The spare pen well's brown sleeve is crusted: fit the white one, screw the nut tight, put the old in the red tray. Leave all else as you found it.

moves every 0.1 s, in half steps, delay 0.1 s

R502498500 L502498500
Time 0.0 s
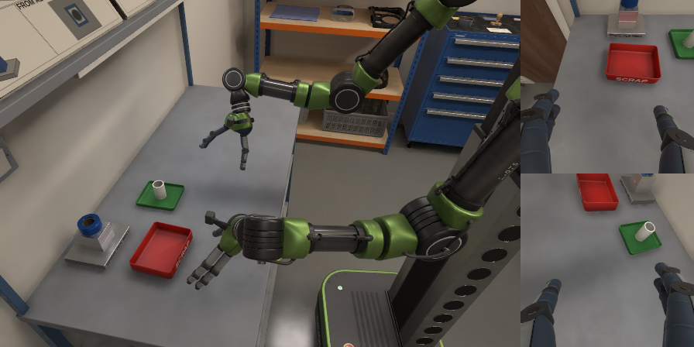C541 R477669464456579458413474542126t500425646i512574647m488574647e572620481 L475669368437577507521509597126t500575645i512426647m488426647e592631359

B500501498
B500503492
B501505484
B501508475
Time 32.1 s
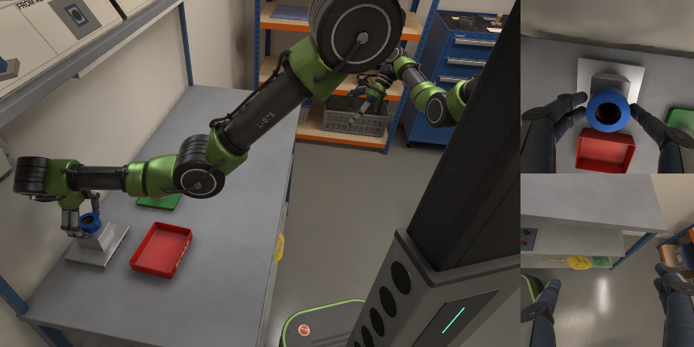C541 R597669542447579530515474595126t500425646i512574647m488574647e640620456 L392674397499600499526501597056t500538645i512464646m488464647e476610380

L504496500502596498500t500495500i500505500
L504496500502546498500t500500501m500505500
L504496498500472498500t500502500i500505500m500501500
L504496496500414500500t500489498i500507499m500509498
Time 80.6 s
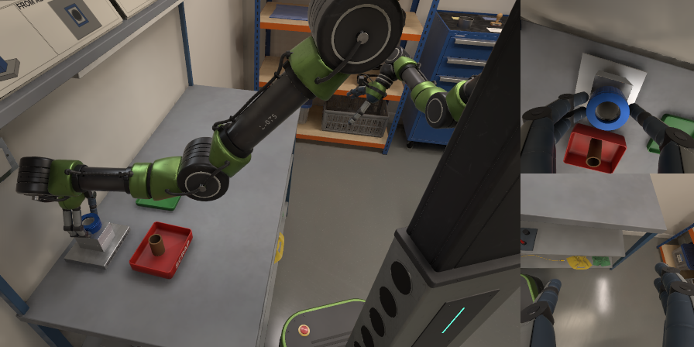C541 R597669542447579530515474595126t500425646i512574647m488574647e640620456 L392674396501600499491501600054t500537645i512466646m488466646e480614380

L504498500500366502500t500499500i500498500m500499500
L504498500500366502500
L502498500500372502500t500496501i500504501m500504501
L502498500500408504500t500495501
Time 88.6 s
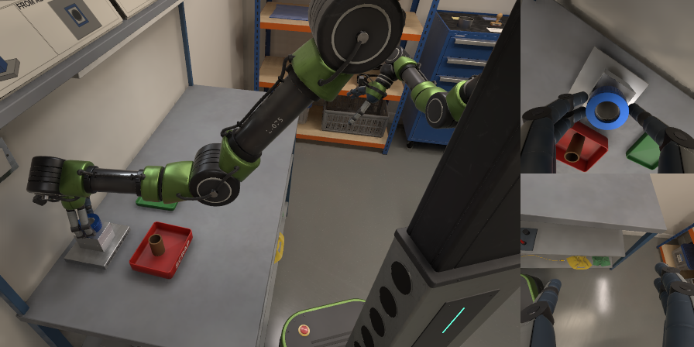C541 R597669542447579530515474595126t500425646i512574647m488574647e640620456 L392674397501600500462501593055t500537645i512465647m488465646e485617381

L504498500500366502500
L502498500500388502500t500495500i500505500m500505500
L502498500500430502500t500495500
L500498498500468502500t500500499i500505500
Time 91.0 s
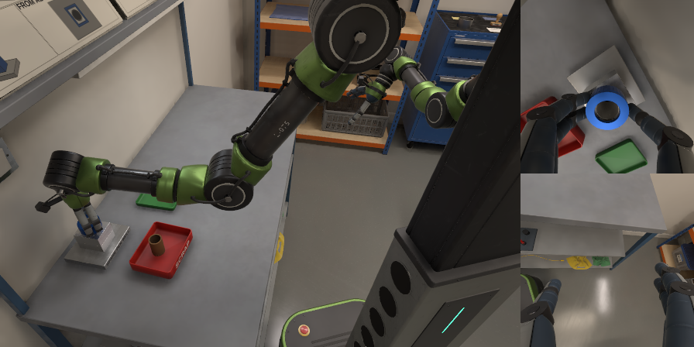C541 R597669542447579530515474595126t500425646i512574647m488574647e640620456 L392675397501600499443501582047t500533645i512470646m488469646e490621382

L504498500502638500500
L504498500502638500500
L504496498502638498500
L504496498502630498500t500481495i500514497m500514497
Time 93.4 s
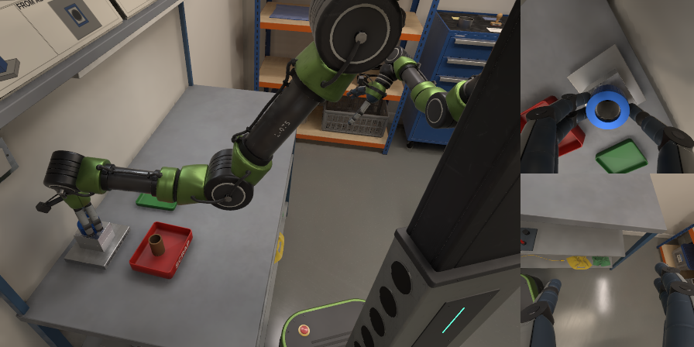C541 R597669542447579530515474595126t500425646i512574647m488574647e640620456 L393675397501600499442502582047t500534644i512470646m488470646e490621382

L502496498504638500500t500473492i500523494
L502496498504638500500i500522494m500521494
L500496500504638500500t500474492
L502496500502632498500t500480495i500516496m500515496
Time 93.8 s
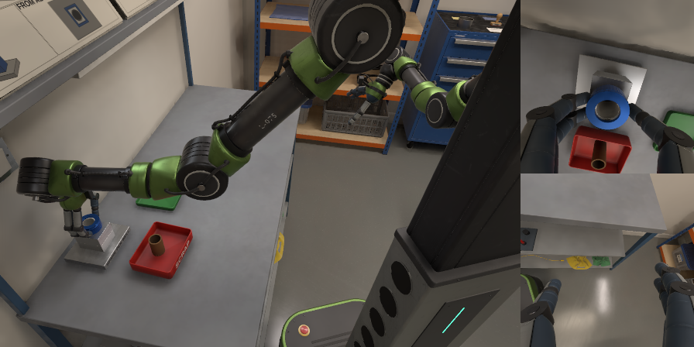C541 R597669542447579530515474595126t500425646i512574647m488574647e640620456 L393675397500600499518501598047t500534644i512470646m488470646e477612380

L502494500502594498500t500493499i500506499m500505499
L502494502502544498500t500501500i500499500m500499500
L502496500502472498500t500502500i500498500m500498500
L502496500502418500500t500502500i500497500m500497500
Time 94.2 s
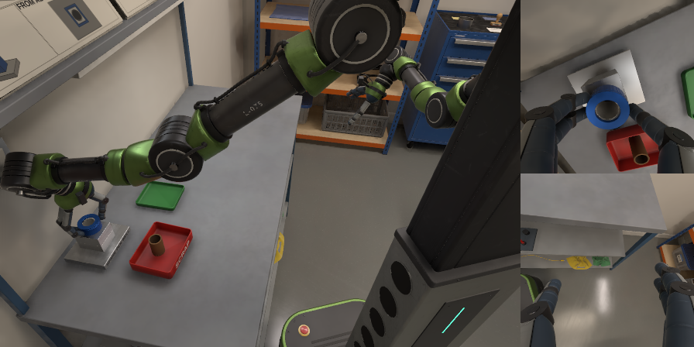C541 R597669542447579530515474595126t500425646i512574647m488574647e640620456 L392675396500600499562501579050t500536645i512468646m488469646e466600382

L504496498502382500500
L506496500502368500500t500501500m500499500
L506496500502366500500
L506498500502364500500t500499500i500498500m500498500
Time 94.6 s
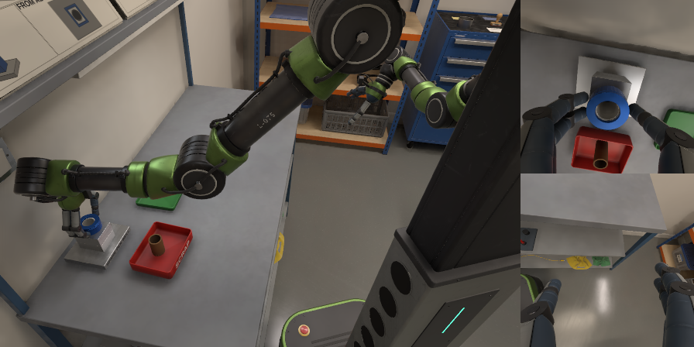C541 R597669542447579530515474595126t500425646i512574647m488574647e640620456 L392675397501600499501501600054t500538645i512466646m488467646e476611380

L504498500500366502500
L504498500500364502500t500500501m500497501
L504498500500366502500
L502498500500372502500t500496501i500504501m500504501
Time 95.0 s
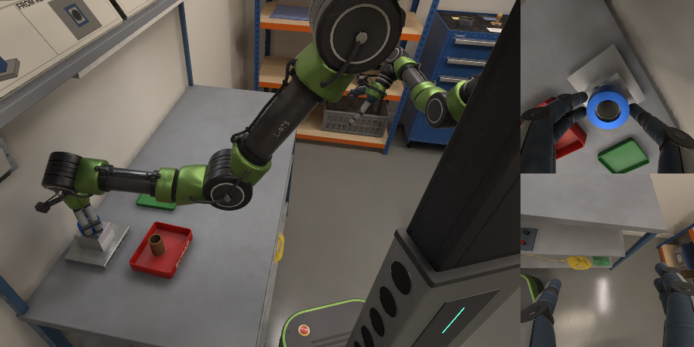C541 R597669542447579530515474595126t500425646i512574647m488574647e640620456 L393675397501600500429501571056t500538645i512465646m488464646e490621381

L500498500500408502500t500495500m500505500
L500498500500450502500t500500499i500505500m500505500
Lt500499500i500501500m500501500
L504498498t500488498i500509498m500509498
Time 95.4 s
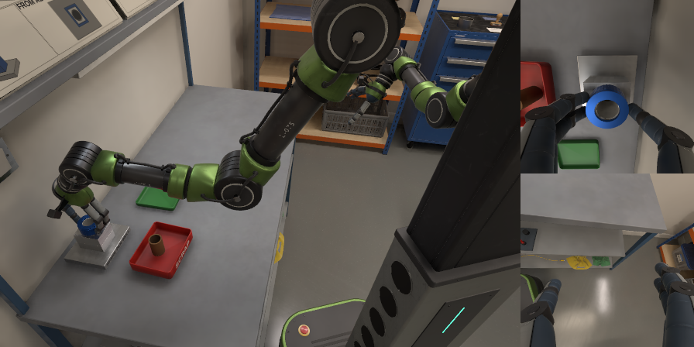C541 R597669542447579530515474595126t500425646i512574647m488574647e640620456 L392675397500600501404500528052t500536645i512467647m488467647e495624384

Lt500476494i500518496m500518496
Lt500469489i500524493m500524493
Lt500471490i500522493m500522493
Lt500472491i500522494m500522494
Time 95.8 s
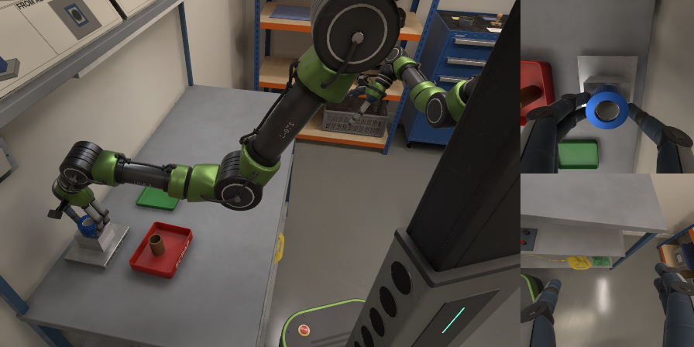C541 R597669542447579530515474595126t500425646i512574647m488574647e640620456 L392675397500600500404500527047t500533645i512469646m488469646e495624384

L504496498500510500500t500471490i500524493m500524493
L504496498500526500500t500470490
L504496498500542500500
L504496498500550500500
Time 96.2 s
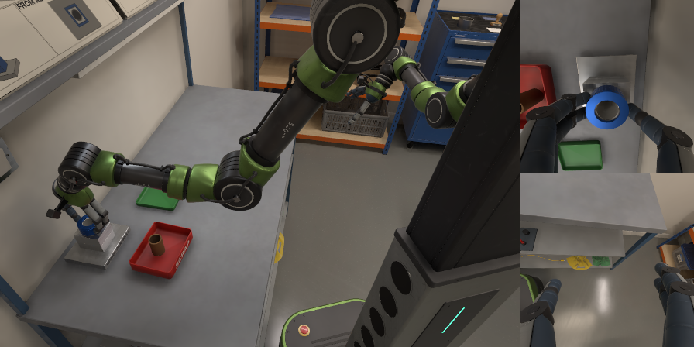C541 R597669542447579530515474595126t500425646i512574647m488574647e640620456 L392675397501600500406500535047t500533645i512469646m488469646e495624384

L504496498500554500500
L504496498500554500500
L504496498502556502500
L504498498502556502500
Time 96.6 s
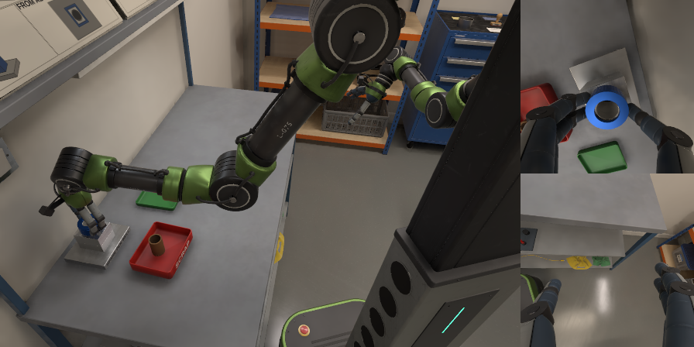C541 R597669542447579530515474595126t500425646i512574647m488574647e640620456 L392675397501600500421501561047t500533645i512469646m488469646e493622383

L504498498502556500500
L504496498500554500500
L504498498500554500500
L504498498500554500500
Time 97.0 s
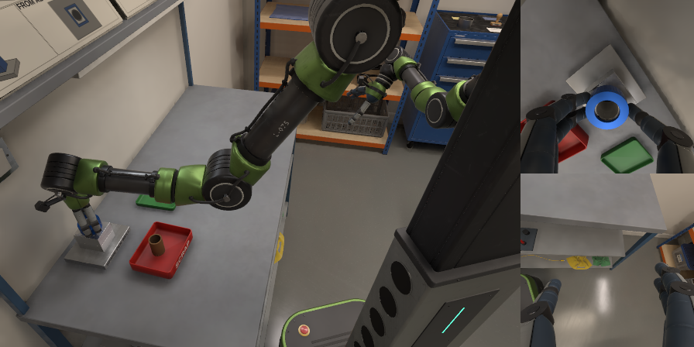C541 R597669542447579530515474595126t500425646i512574647m488574647e640620456 L392675397500600500444500583047t500533645i512469646m488469646e489620381

L504496498502548500500
L504498498502538500500
L502498498500490500500
hold
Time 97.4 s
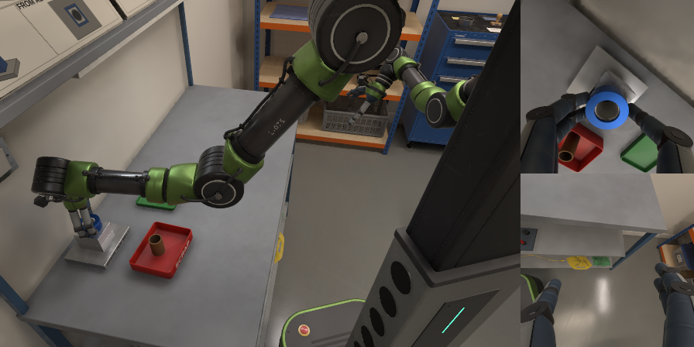C541 R597669542447579530515474595126t500425646i512574647m488574647e640620456 L392675397500600500466500594047t500533645i512469646m488469646e485618380

hold
hold
hold
L502498498500510500500
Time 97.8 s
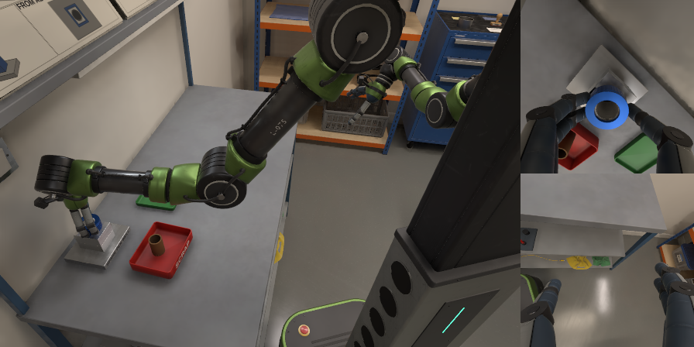C541 R597669542447579530515474595126t500425646i512574647m488574647e640620456 L392675397500600499457501590046t500533645i512469646m488469646e486619381

L504498498500522500500
L502498498500532500500
L502498498500536500500
L502496498500538502500
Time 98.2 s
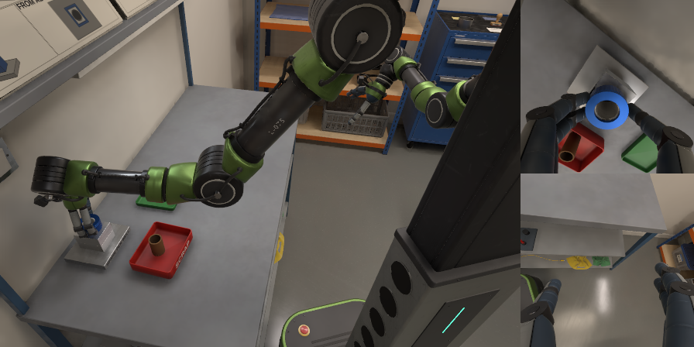C541 R597669542447579530515474595126t500425646i512574647m488574647e640620456 L392675397500600499468501595047t500533645i512469646m488469646e485617381

L502496498500538502500
L502496498500530502500
hold
Li500526493m500522494
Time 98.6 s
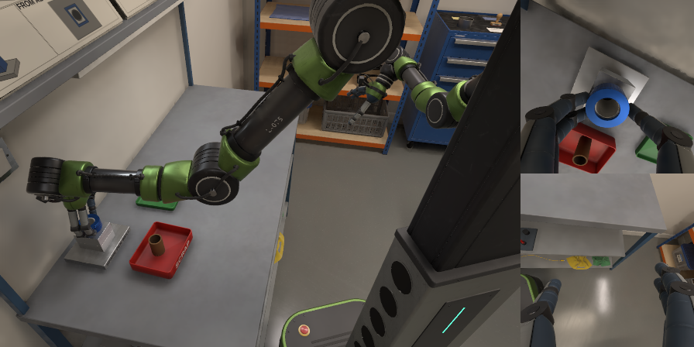C541 R597669542447579530515474595126t500425646i512574647m488574647e640620456 L393675397500600499485501599046t500533645i512468646m488471646e482616380

hold
hold
L502498498500500500500
hold
hold
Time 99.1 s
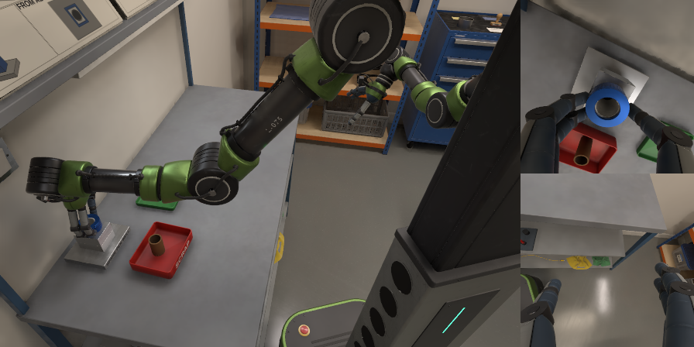C541 R597669542447579530515474595126t500425646i512574647m488574647e640620456 L393675397500600499485501599046t500533645i512468647m488471646e482615380

hold
L502498498500500500500
hold
hold
hold
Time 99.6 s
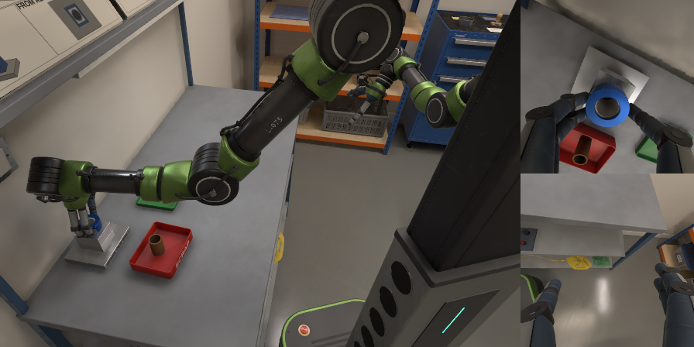C541 R597669542447579530515474595126t500425646i512574647m488574647e640620456 L393675397500600499483501599046t500533645i512468647m488471646e483616380

L502498498500500500500
hold
hold
hold
L498498498502508500500t500476492i500522494m500517495
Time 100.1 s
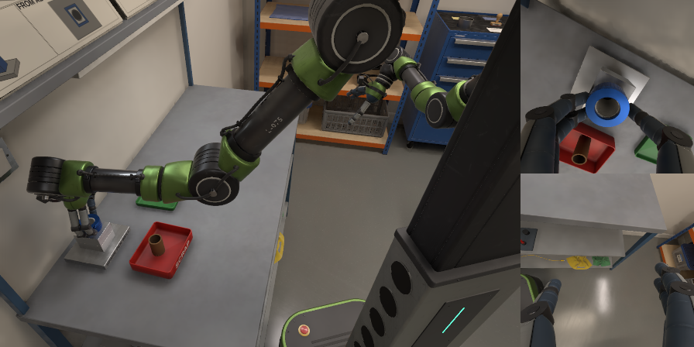C541 R597669542447579530515474595126t500425646i512574647m488574647e640620456 L393675397501600499482501598046t500533645i512468647m488471646e483616380

L496496498502512502500t500490498i500508499m500507499
L496496498502512502500t500501500i500499500m500499500
L496494498500510504500
L498484498500506508500t500501500i500499500m500499500
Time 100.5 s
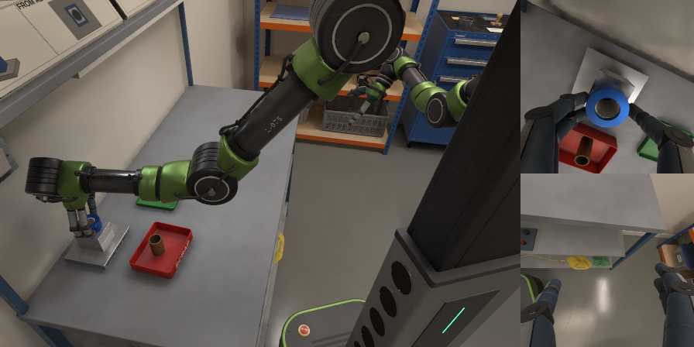C541 R597669542447579530515474595126t500425646i512574647m488574647e640620456 L393675397500600499487501599050t500535645i512466647m488469647e482615380

L502472498499504518500
L508454496499502530500t500505500i500495500m500494500
L518442493497504540500t500515500i500487500m500484499
L543440473497504546500t500519501i500482500m500478500
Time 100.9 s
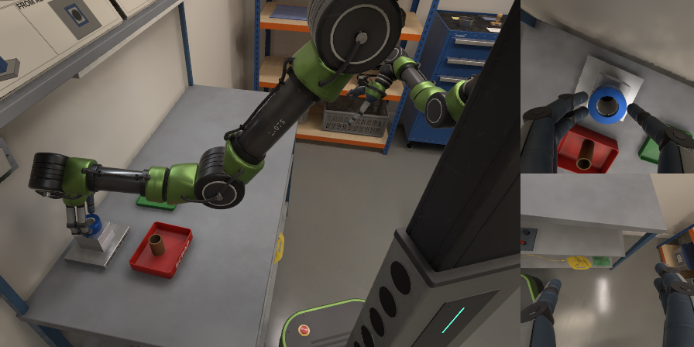C541 R597669542447579530515474595126t500425646i512574647m488574647e640620456 L392670396489599499489500599057t500538645i512464647m488465647e486618380

L571448454496504548500t500513501m500485500
L596458435496504548500t500506500
L608462427497506546500
L608466427495506544500
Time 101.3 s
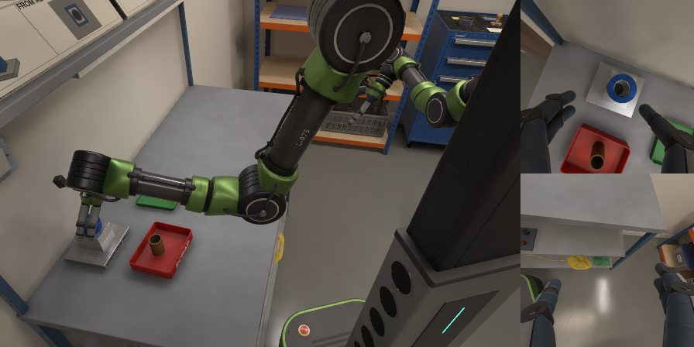C541 R597669542447579530515474595126t500425646i512574647m488574647e640620456 L401662390465594498491499600088t500554646i512448647m488448647e506629379

L600470433495504540500
L582476447497504534500
L559482460497502524500
L535490475500502514500
